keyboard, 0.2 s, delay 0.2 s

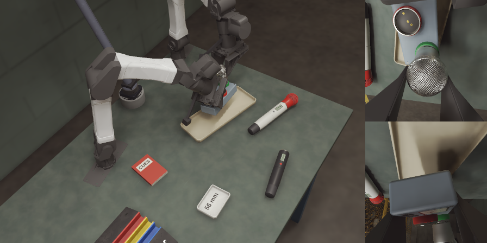R 38 1022 948, 44 78 45, -83 17 53, 62. L 82 958 1054, 15 98 -13, -62 20 76, 47. Camera 1960, -5 76 65, 100 7 0

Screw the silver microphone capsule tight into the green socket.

R> a1 x10 L> s2 i3 e23 l4 x3
